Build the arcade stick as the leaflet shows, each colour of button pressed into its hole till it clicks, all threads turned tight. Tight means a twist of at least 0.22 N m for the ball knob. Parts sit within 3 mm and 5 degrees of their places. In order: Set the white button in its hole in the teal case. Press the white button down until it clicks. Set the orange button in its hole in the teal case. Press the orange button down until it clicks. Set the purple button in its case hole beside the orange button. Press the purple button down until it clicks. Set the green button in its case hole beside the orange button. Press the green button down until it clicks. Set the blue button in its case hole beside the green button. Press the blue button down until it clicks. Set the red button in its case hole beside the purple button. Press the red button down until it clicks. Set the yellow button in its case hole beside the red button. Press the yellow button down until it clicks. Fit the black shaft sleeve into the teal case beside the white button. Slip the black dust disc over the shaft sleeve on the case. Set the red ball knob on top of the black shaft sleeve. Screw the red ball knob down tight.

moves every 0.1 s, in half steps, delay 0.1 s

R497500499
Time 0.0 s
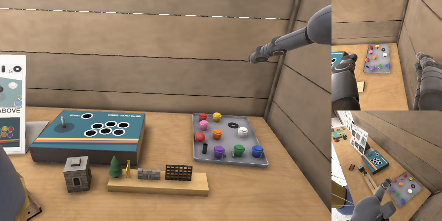C528 R571531364506563578599506487152t500408677i515590678m485590678e549382345

B496503500
B486509500
B473517500
B462524500
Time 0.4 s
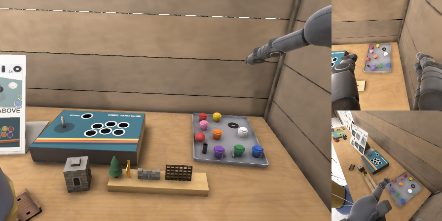C528 R566532361506563577599506488152t500408677i515590678m485590678e543382341

B456528501
B454529501
B457527500
B465523500
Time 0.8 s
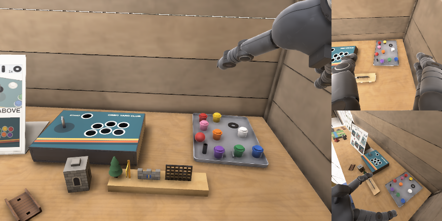C528 R547531348506563578599506488152t500408677i515590678m485590678e525382329

B477515500
hold
hold
hold
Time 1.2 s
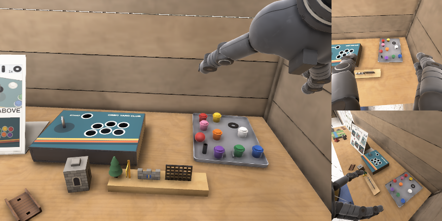C528 R542531344506563578599506487152t500408677i515590678m485590678e519383325

hold
hold
hold
hold
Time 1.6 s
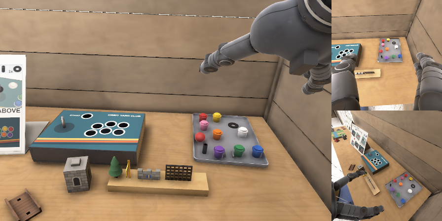C528 R542531344506563578599506487152t500408677i515590678m485590678e519382325

R499502503t500501500i500499500m500499500
R503512516497506499500t500509500i500491500m500491500e488498508
R511524530495512498500t500512500i500488500m500488500e466504530
R516534546493516499500t500511499i500489499m500489499e437518567
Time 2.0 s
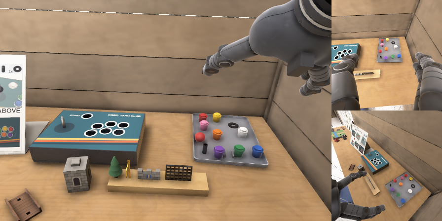C528 R544534348510564576598505483142t500417677i515581679m485581679e516383327

R520542555488518499500t500508499i500490499m500490499e409534592
R522544558487520497500t500506500i500489500m500489500e390542599
R524544557489522496500t500506500i500488500m500488500
R524544557489522496500t500506500i500488500m500488500
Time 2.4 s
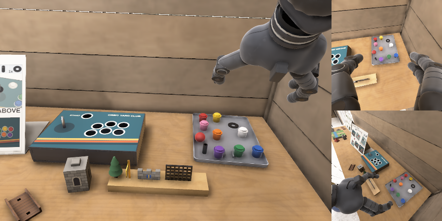C528 R549543360520569569595503470119t500426677i515568678m485568678e496391346

R523544560487522497500t500507500i500488500m500488500
R524544562487522497500t500508500i500488500m500488500e358564579
R524544562489522496500t500509500i500488500m500488500e371562564
R525546559488522495500t500509500i500488500m500488500e392550547
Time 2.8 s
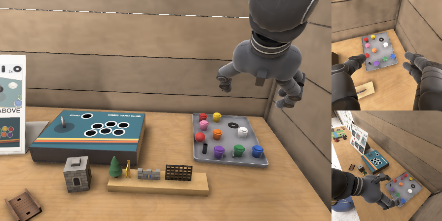C528 R555553373529574560590500456094t500436677i515553678m485553678e471403361

R525546559487522495500t500509500i500488500m500488500e400550541
R526542561488524495500t500510500i500488500m500488500e417544530
R524546562488524495500t500510500i500489500m500489500e449532518
R524544562488522495500t500511500i500495500m500495500e474520511
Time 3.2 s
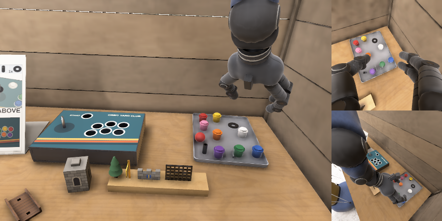C528 R561563386539578549582494443068t500448677i515539678m485539678e458411366

R525542559487522497500t500512500i500496500m500496500e484528512
R525544559487524497500t500512500e486538516
R526546561487522497500t500502500i500497500m500497500e487546520
R524546562488522495500t500508498i500491498m500491498e488554521
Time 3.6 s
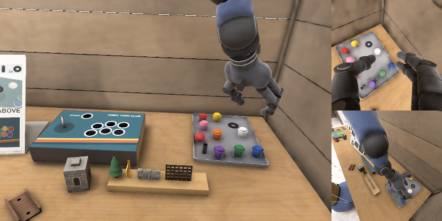C528 R567572399546581536573489432052t500460677i515535678m485535678e457417369

R525544559488522495500t500503500i500498500m500498500e488560521
R524544557489520496500t500511498i500495499m500495499
R522544554490518498500t500501501i500504501m500504501
R519540542492514497500e500564518
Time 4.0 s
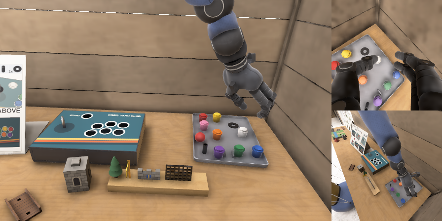C528 R573582411552583523562482424040t500467676i515530677m485530677e457429373

R511532528496508497500e498554514
R503518514499504498500t500498500m500502500
Ri500501500
R497500499
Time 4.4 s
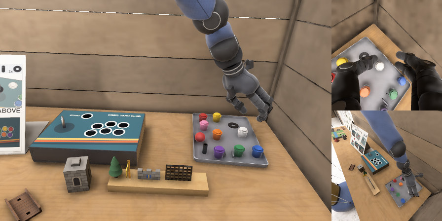C528 R575587415553582519558480421047t500464677i515534678m485534678e456435375

hold
hold
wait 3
R496498496
hold
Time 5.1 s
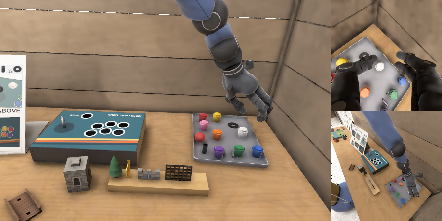C528 R575587415553582519559480421048t500464676i515534678m485534678e456435375

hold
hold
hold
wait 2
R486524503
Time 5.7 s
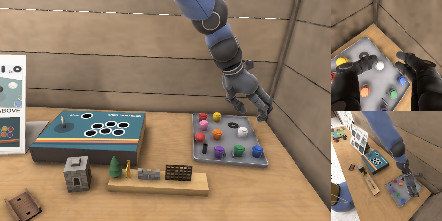C528 R574587414553582519559480421048t500464676i515534678m485534678e456435375

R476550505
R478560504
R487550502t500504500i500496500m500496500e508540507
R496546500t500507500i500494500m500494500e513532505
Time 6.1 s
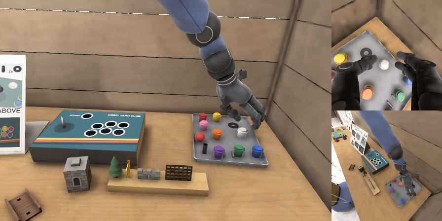C528 R571597415553583519558480421046t500465676i515534678m485534678e455443377

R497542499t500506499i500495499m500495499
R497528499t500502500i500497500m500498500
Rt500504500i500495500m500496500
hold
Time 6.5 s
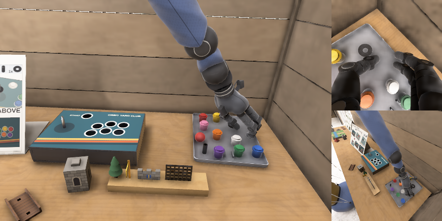C528 R571603415553582519559480421035t500470676i515528678m485529678e457448377

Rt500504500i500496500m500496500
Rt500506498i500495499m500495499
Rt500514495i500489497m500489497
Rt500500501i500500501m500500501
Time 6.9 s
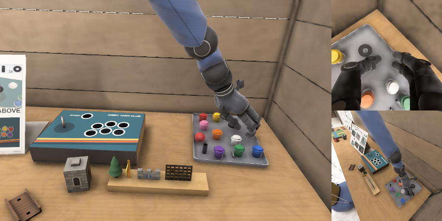C528 R571603415553582519559480421019t500479674i515521677m485521677e457448377

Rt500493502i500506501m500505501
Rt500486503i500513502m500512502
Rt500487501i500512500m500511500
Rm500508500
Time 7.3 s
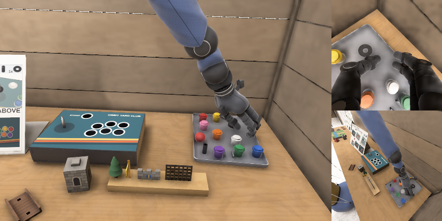C528 R571603415553582519559480421039t500469676i515530678m485530678e457448377

hold
Ri500502500
Rm500501500
R497496499
R495476498
R494454496
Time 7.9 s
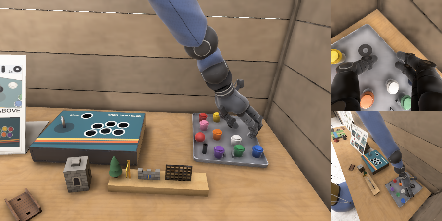C528 R571603415553582519559480421047t500464677i515534678m485534678e456447377

R494448496e490460494
R494472496
R497490499
hold
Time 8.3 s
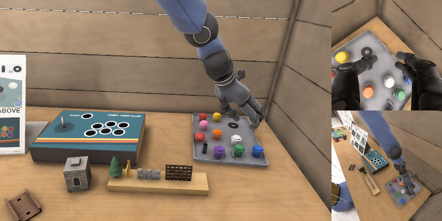C528 R570595415553582519559480421047t500464677i515534678m485534678e454441376

hold
hold
R500500496
R502500495
R503500496 B499500502
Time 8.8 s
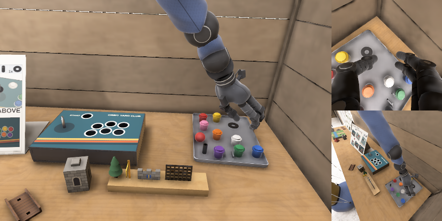C528 R570595415553582519559480421048t500464677i515534678m485534678e454441376

R506500495 B499500503
R506498490500502500500 B499500503
R510500488 B499501504
R512500488500502500500 B498501506
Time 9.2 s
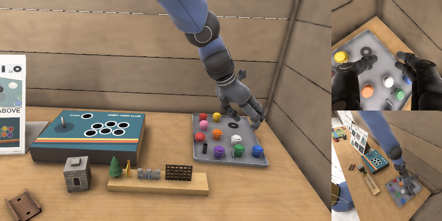C528 R570595415553583519559480422048t500464677i515534678m485534678e454441376

R514500487500504500500 B498500506
R516498483 B498500507
R522500481500504500500 B498500508
R521500479e522502499 B497501509
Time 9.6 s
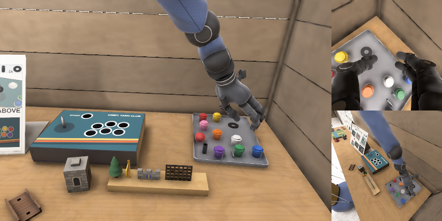C528 R571595414553583519558480421048t500464677i515534678m485534678e454441377

R521498479499504498500e523498498 B497501509
R524498476499504498500 B497500510
R528500475500504500500 B497500511
R532502473500506500500 B497501512
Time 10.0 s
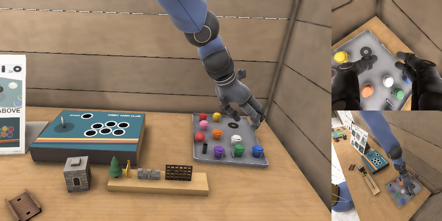C528 R571595414553583519559480422048t500464677i515534678m485534678e454441378

R531498472502506499500 B497501513
R534498471502506499500 B496501514
R537498468500506500500e533500497 B496500514
R538498466500506500500e535498497 B495500515
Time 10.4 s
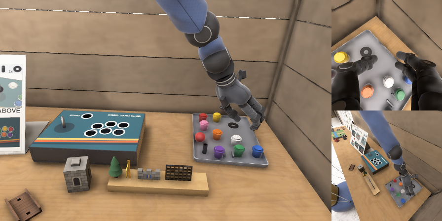C528 R571595414553582519558480421048t500464677i515534678m485534678e453442379

R541498466500506500500e535500497 B495501516
R540500464500506500500e535504498 B495501517
R542498462500506500500e535506498 B495501517
R546500460500508500500e537504498 B495501518
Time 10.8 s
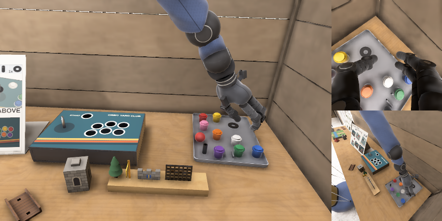C528 R571595414553583519559480421048t500464677i515534678m485534678e453442380

R548498460499508498500e541504497 B495501518
R548498458499508498500 B495501519
R549500455500508500500 B494501520
R550498455500508500500 B494501520
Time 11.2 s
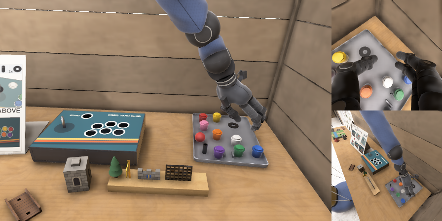C528 R571595414553582519558480421048t500464677i515534678m485534678e452442381

R554498453500508500500e545502497 B494501521
R556498451500510500500e550502496 B494501521
R556500450500510500500e551506497 B494501522
R557500449500510500500e548504496 B494501522
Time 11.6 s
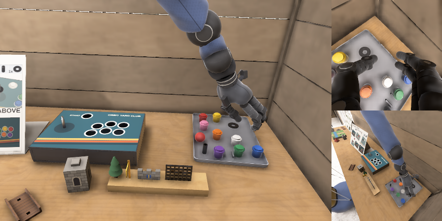C528 R571595414553583518558480421048t500464677i515534678m485534678e452443382

R557498448500510500500e550504496 B493501523
R558500447500510498500e548504496 B493501523
R560500446500510498500 B493501523
R561500447500510500500 B493501524
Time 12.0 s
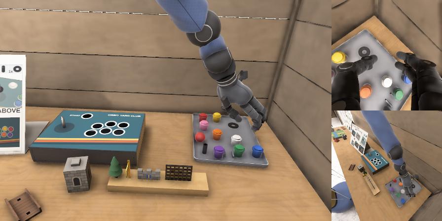C528 R572595413554582518558480421048t500464677i515534678m485534678e451443384

R564498446500510500500 B493501525
R562498443500510500500e554508496 B493501525
R563498442500510500500e558504495 B493501525
R564498444502510500500e558502494 B493501525
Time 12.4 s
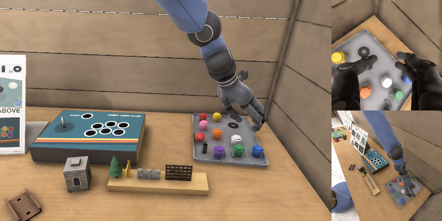C528 R572595413553583518558480421048t500464677i515534678m485534678e450444385

R563500443502510500500e556510495 B493501525
R564500442500510498500e556506494 B493501525
R565498441500510498500e556510495 B492501526
R566498443500510500500e556508494 B492501526
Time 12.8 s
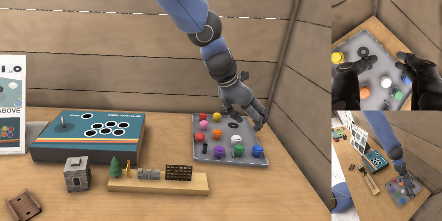C528 R572595413554582519558480421048t500464677i515534678m485534678e450445386

R566498440500512500500e556512496 B493501526
R567500441500512500500e556508495 B493501526
R566498442500510500500e559506494 B492501526
R567498439500510500500e557510495 B492501526
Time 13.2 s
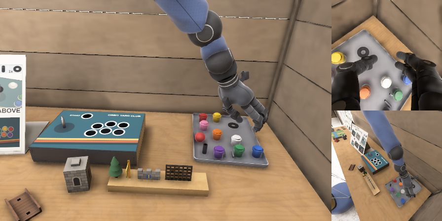C528 R573595413553583518558480421048t500464677i515534678m485534678e449446388

R567498439500510500500e557508494 B493501526
R566500442500510500500e559508493 B493501526
R567500443500512498500e557512494 B492502526
R566498442500512498500e554510495 B492502526
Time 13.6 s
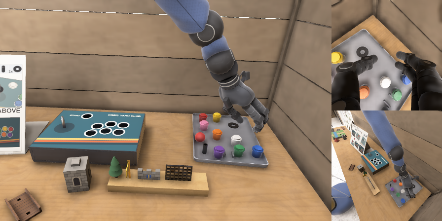C528 R573595412554582518557480421048t500464677i515534678m485534678e448447388

R566498441500510500500e556510494 B493501526
R565500442500510500500e558510494 B493501526
R566500443500510500500 B493501525
R564496441500510500500 B493501525
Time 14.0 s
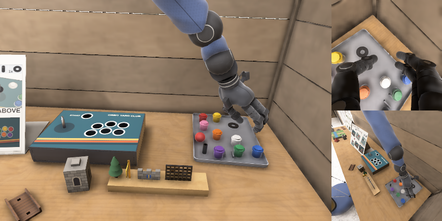C528 R573595412554582518557480421048t500464677i515534678m485534678e447448389

R565498443500510500500e555512494 B493501525
R561500445500510500500e556508493 B493501524
R563500444500510500500e557506492 B493501524
R562500444501510498500e552512494 B493501524
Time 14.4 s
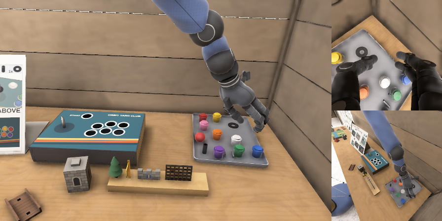C528 R573595412553583518557480420048t500464677i515534678m485534678e446449390

R561498447501510498500e551512494 B493501524
R560498447500510500500e551508493 B493501523
R557500447500510500500e550508493 B493501523
R558500448500508500500 B494501522
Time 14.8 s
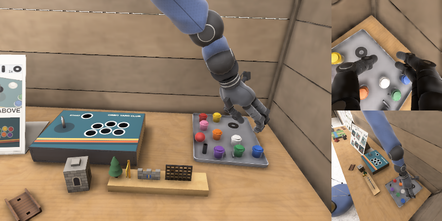C528 R573595412554582518557480420048t500464677i515534678m485534678e445451390

R556498450500508500500 B494501521
R554498452500508500500 B494501521
R550498453500508500500e547506493 B494501521
R551498453500508500500e550506493 B494501520
